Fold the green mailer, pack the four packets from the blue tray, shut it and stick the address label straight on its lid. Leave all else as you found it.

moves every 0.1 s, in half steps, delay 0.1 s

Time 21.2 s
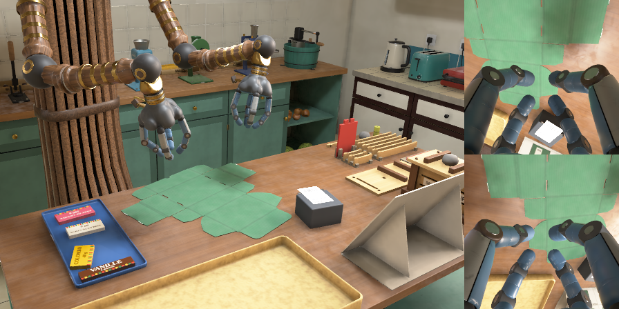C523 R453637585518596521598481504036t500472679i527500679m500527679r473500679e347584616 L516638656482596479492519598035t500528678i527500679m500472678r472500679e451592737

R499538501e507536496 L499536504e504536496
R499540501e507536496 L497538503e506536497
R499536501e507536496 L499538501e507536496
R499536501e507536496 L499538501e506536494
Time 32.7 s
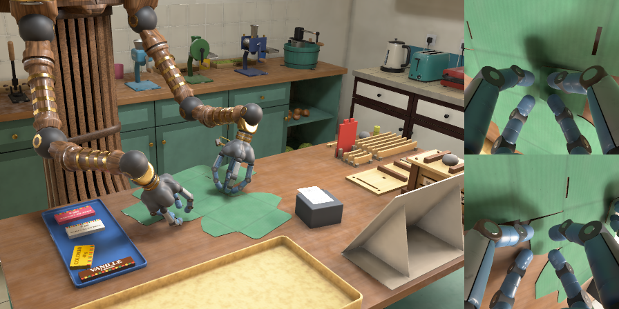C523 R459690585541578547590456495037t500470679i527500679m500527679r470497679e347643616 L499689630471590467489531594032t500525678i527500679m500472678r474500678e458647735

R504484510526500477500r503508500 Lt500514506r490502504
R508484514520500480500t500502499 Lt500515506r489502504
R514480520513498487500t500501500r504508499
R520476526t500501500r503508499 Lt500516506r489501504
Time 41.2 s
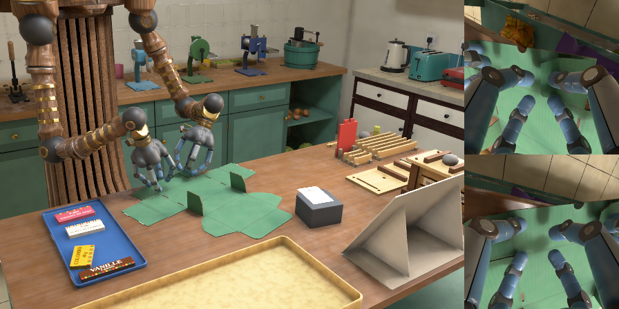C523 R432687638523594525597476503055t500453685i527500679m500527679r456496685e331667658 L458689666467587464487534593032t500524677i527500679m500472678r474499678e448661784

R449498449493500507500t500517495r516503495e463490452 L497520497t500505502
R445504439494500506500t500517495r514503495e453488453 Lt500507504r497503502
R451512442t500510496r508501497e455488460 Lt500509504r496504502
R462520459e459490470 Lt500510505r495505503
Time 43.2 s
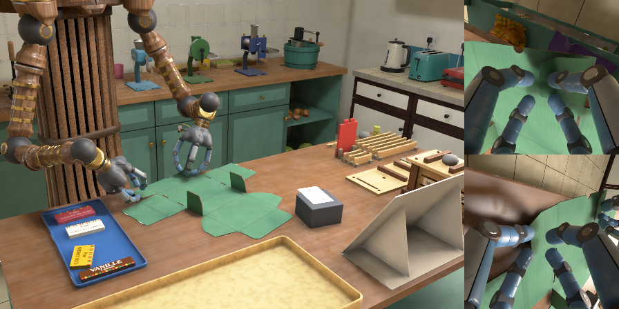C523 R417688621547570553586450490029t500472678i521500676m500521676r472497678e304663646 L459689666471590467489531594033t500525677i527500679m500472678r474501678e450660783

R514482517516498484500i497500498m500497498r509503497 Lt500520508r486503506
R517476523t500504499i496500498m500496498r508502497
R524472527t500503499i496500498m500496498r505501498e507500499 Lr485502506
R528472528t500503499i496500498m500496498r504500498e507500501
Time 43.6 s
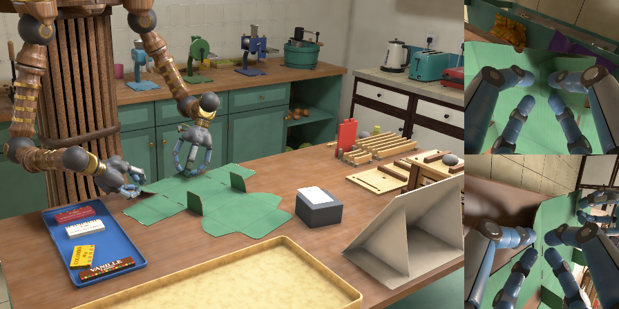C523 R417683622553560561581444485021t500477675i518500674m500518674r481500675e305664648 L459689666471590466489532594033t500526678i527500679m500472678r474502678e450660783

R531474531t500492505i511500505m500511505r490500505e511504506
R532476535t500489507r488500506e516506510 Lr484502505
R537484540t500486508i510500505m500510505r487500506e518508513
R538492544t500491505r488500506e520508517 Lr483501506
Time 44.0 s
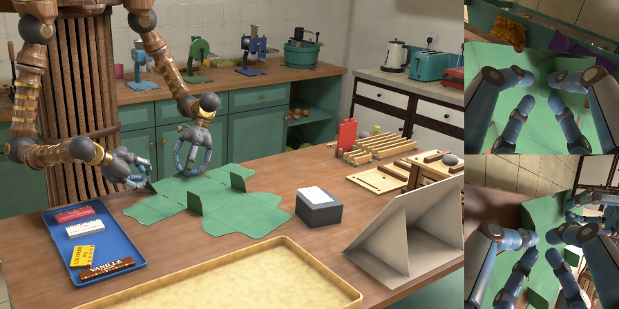C523 R422677628553560561581443485027t500477676i524500677m500524677r480500675e307663647 L459689666471590466489532594033t500525678i527500679m500472678r474501678e450660783

R538496544496502501500t500501500e518506510
R538504544491500506500t500503498r496501501 Lr483501506
R538514544486500511500t500503498r498501500 Lr482501506
R534524540482500516500r500501500 Lt500521507
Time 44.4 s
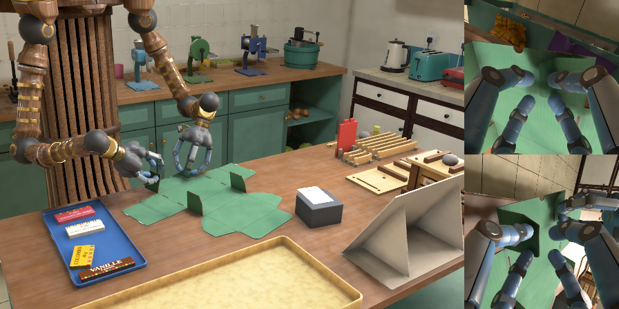C523 R432677638551564558583446487036t500471679i527500679m500527679r468500680e312664648 L459689666471590466489532594033t500525678i527500679m500472678r474501678e450660783

R530532535479500518500r501501500 Lr482500506
R524536530477500520500r502500499
R518536524476502521500r502500499 Lr481500507
R513534516476502521500r502500499
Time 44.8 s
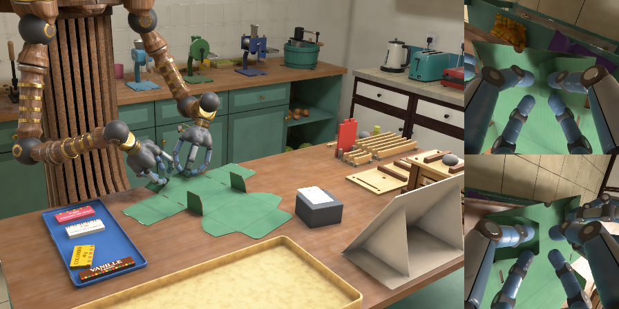C523 R437684644542577548589455495036t500472679i527500679m500527679r469501680e315663644 L459689666471590466489532594033t500525677i527500679m500472678r474501678e450660783

R508528511480500517500 Lr480499507
R504524504484500510500r501499500
R503524503491500506500r500498501
R503520503497500503500t500495503 Lr479499507
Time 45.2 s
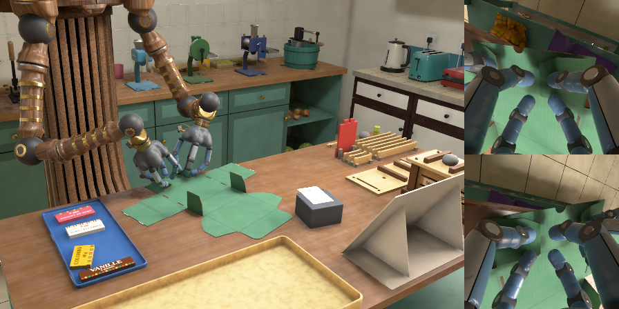C523 R438689646531589534594467500030t500477676i527500679m500527679r475503677e320660637 L459689666471590466489532594033t500525677i527500679m500472678r474501678e449660783

Rt500493504r497495502 Lt500521508
Rt500491505r495494503 Lt500522508r479498508
Rt500490506
R508494497499500501500t500489506r494493504 L496494507496500507500r478498508
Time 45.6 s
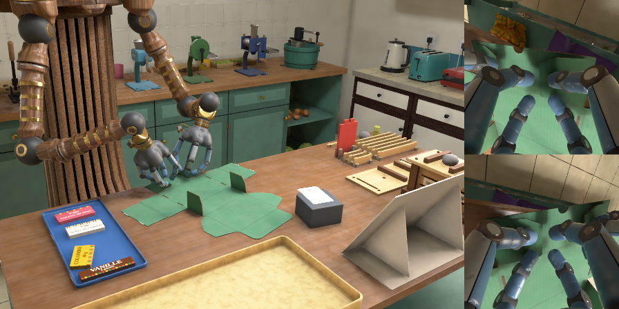C523 R438690646530589533595468501030t500478676i527500679m500527679r476504677e320660637 L459689666471590466489532594033t500525677i527500679m500472678r474501678e449660783

R517458489493500507500t500488506r493492504 L499454521490500510500
R530446479487500510500t500490505e554454424 L510428521491500508500t500514504
R541456476484498513500t500496501r500502499 L518420510497500503500t500495498r503500498
R550474473483500514500t500499500r502504498 L525426500503500497500t500484495r515501495
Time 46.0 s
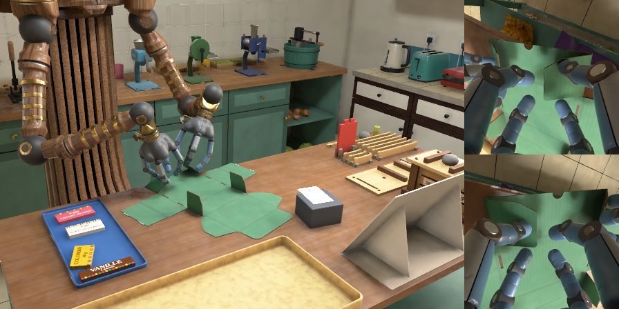C523 R445681641522594525597477504042t500465682i527500679m500527679r470496680e332651622 L461676668468587463487535593052t500545684i527500679m500472678r454499685e453658784

R554488472480500517500t500502499 L551450497504500496500t500484495r517501494e579454486
R555502470476500518500t500503499 L582476497506502494500t500490497r512501496
R555520473474500520500t500506497 L602492503506502494500t500496498
R551536475473500521500r501500500 L603498513506500494500t500498499r503500499
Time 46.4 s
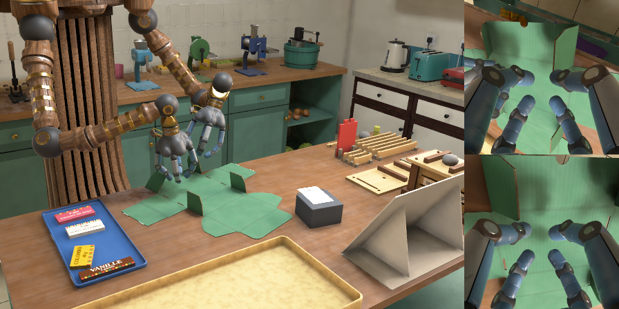C523 R457682635507599509600493506039t500468681i527500679m500527679r472500679e352639613 L477669668471590468489530595036t500529679i528500679m500472678r471500680e469648782

R534548483480500514500t500504498 L596508529507498493500e549456519
R516554490490500504500 L589518544509500492500e551450537
R501548496 L582530551509500492500e537462540
R496538499 L576540554510498490500e517478531
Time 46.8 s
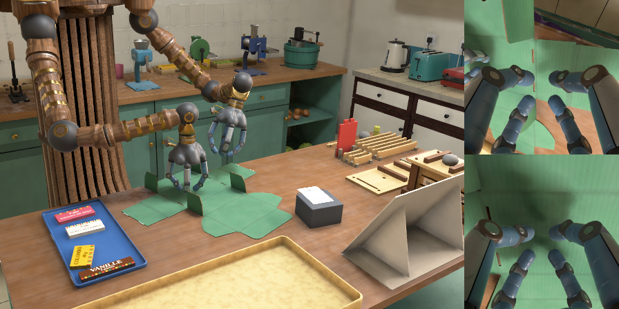C523 R462692632499600500600501507036t500472679i527500679m500527679r472500679e361635613 L496673675475593473490526596036t500528679i528500679m500472678r472500679e477641786

R496524499 L572544558509500492500e507488530
R496524499 L573542560507500493500e504490530
Rr499500501 L561542550506500494500e501496524
Ri501500501m500501501 L540544534504500496500e497502514
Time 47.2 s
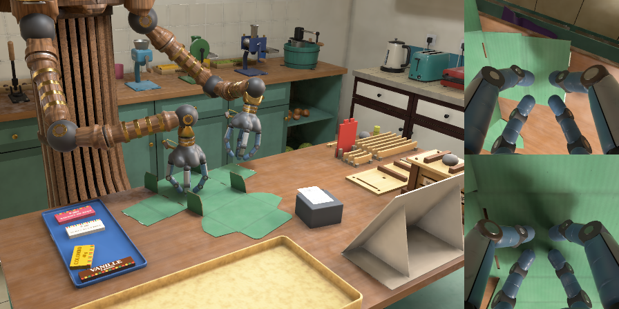C523 R462692632500600500600500507035t500473678i527500678m500527678r473500678e360636614 L513683690480595478492521597035t500528679i528500679m500472678r472500679e479637795

L517540514e494506506
Ri502500501 L501532501
Rt500499501m500502501 L497520497
hold
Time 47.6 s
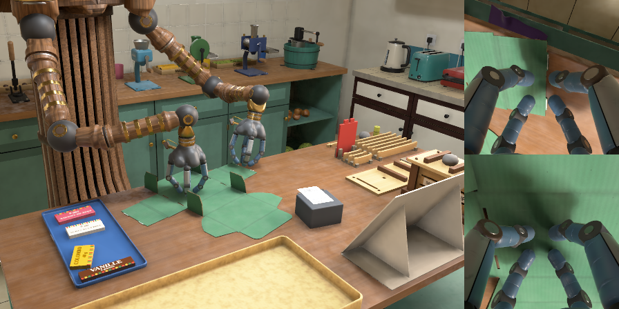C523 R462692632500600500600500507035t500473678i527500678m500527678r473500678e360636614 L515691692481596479492520598035t500528679i528500679m500472678r472500679e478639796

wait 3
Rm500503501r498501501
Rt500499502 L497498500
Ri502500502
Rr498500502
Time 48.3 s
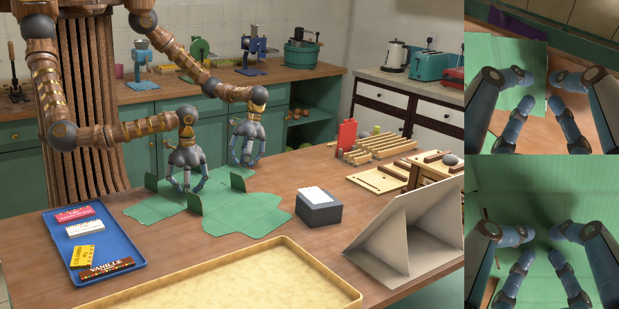C523 R462692632499600500600501506035t500473679i527501679m500528678r473501678e360636614 L515690692481596479492520598035t500528679i528500679m500472678r472500679e478639796

Rt500498502i503500502m499502502
hold
Rt500497502r497500502 L499502496
Ri503500501 L497508494
Rr497500501 L494512491
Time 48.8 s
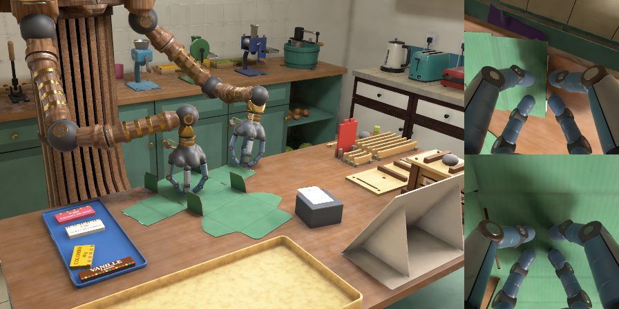C523 R462692632499600500600501506034t500473679i527500679m500527679r473500679e361636614 L515691691481596479492520598035t500528679i528500679m500472678r472500679e478639796

Rm499503501 L494508491
Rt500497501i503499501r496500501 L492506489
L487506484
Rm499503502 L487506487494500503500t500502501
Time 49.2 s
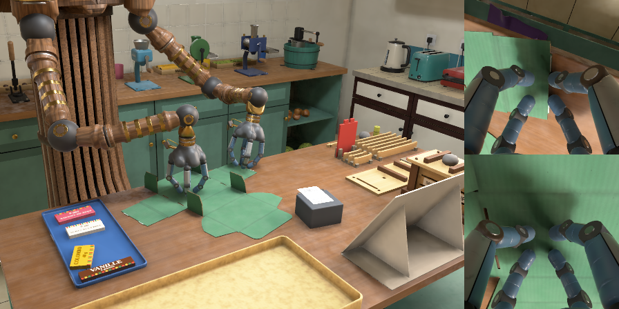C523 R462692632499600500600501507035t500473679i527500678m500527678r473500679e361636614 L514692690482596479492519598034t500526678i528500679m500472678r473500678e477639795

Rt500497502i504499502 L493502496483500514500r499499501
Rt500497502r496500502 L497500500474500523500
Ri504500502m499504502 L500498503470500527500t500502502
Rt500497502 L500498503469502528500r499497500
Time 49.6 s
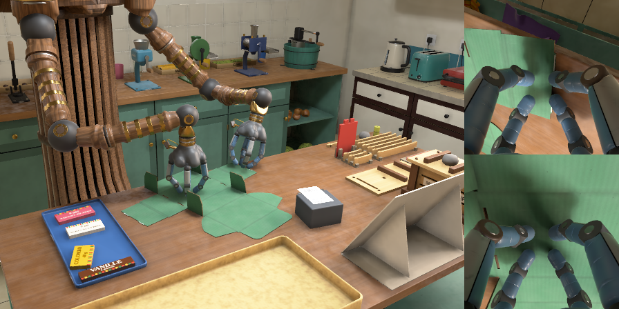C523 R462692632499600500600501507035t500472679i527500678m500527678r473500678e361636614 L515691690470589465488533594035t500527679i528500679m500472678r472502679e473642796

L499494501469500528500t500502501r500496500
Rm499505502 L499490501470500527500
L497486500470500527500r501495500e490506499
L496484499473500524500
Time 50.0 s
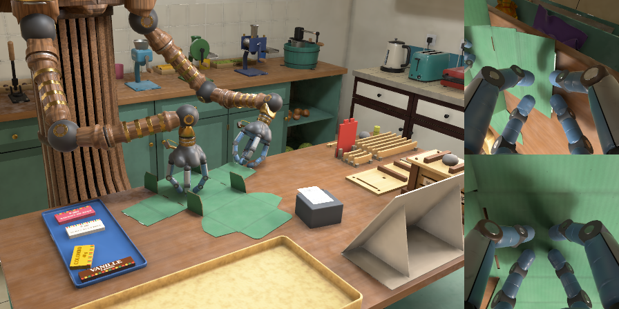C523 R462692631499600500600501507035t500472679i527500678m500527678r473500678e360636614 L516688691454572448480549585036t500529679i528500679m500472678r471502679e470645797

Ri504500503m499505503r496501502 L493484496476500521500r501494500
L489482491482500516500r502494500
Rt500496502m499506503 L484474484r502494500
L479470479t500501501r502494500
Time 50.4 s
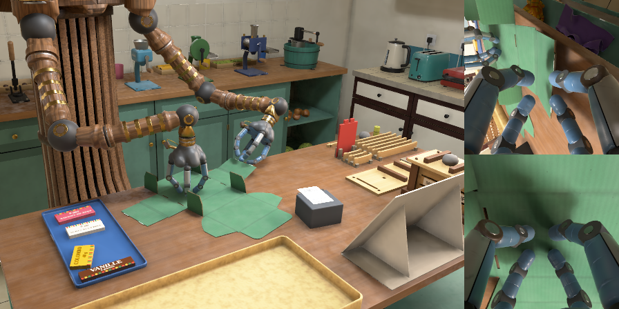C523 R462692631500600500600500507035t500472679i527500679m500527679r472500679e360636614 L515684691448560439474557578036t500528679i528500679m500472678r471501679e469646796

Rr496501502 L475470474
Ri505501502 L473476470497502503500r502494500
L473488470496502504500r501496500
Rm499507503 L469498469
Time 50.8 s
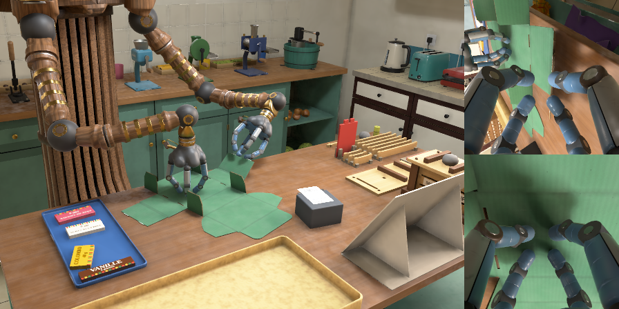C523 R462692631500600500600500507035t500472679i527500679m500527679r472500679e360636614 L512677688447559439474557578034t500526678i528500679m500472678r474497678e469646796

L466502466t500504502r499499501e490512490
L468504467497500503500r496500502e492510491
L480502483t500500499r492502504
Ri505501503m499507503 Lt500499499r496502501
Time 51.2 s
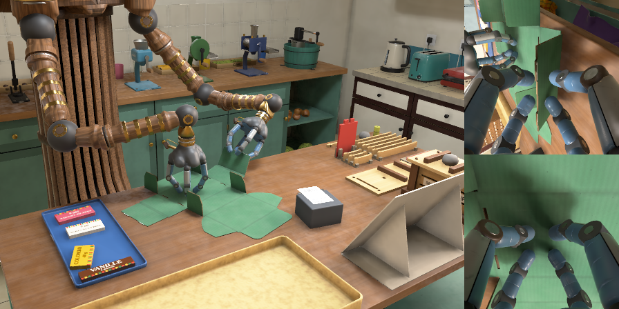C523 R462692631500600500600500507035t500473679i527500679m500527679r472500679e360636614 L507677682446558439474557577037t500529680i528500679m500472678r474495679e468647794

Lr497503501
Ri506501503m499508503 Lr498504501
Rr495500503 Lr500503500
Lr501502500
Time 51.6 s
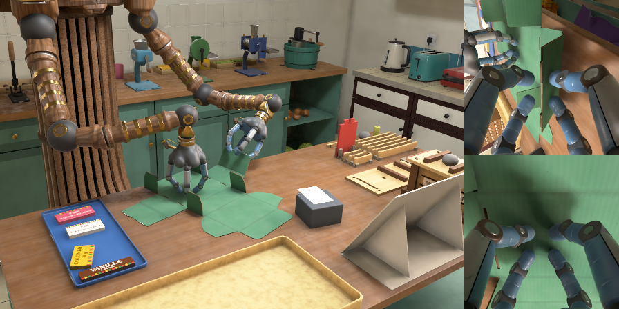C523 R462692631500600500600500507035t500473679i527500679m500527679r472500679e360636614 L507677682446557438473558577036t500528679i528500679m500472678r470499680e467648794

Rm498508503 L499498501r502501499
L513496527501500499500r502500499
L528492559504500496500
L503482571511496494500
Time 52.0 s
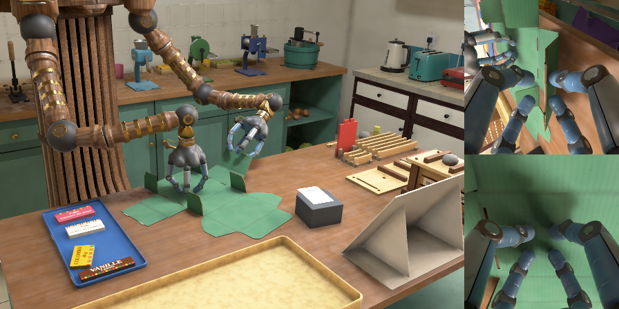C523 R462692631500600500600500507036t500472679i527500679m500528679r473500679e360636614 L510676689447559439474557578036t500528679i528500679m500472678r471500679e467647797

Rt500496502 L456470561518490496500e456518547
L424466542521482499500
L416468529521476504500
L417474518520474509500e433530524
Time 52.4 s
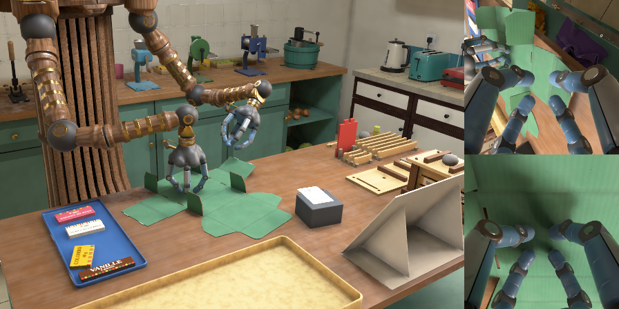C523 R462692631500600500600500507036t500472679i527500679m500528679r473500679e360636614 L500671699455567441466548581036t500528679i528500679m500472678r472500679e458651804

Ri507501502r494501502 L417480510518472510500e442520527
L415486503517472511500e441522517
L414488496517472511500e452514520
Rt500495503 L410496480518474510500e480494540
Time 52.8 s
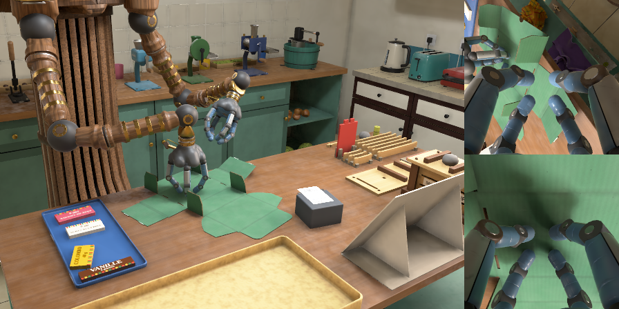C523 R462692631500600500600500507036t500473679i528500679m500528679r472500679e360636614 L482667701464572441446535576036t500528679i528500679m500472678r472500679e442658808

Ri506501503m499507503 L408506467520476509500e511476554
Ri505501503 L408516459517478509500e534466551
L408522453516480507500e547462538
L414530450513484504500e544472516
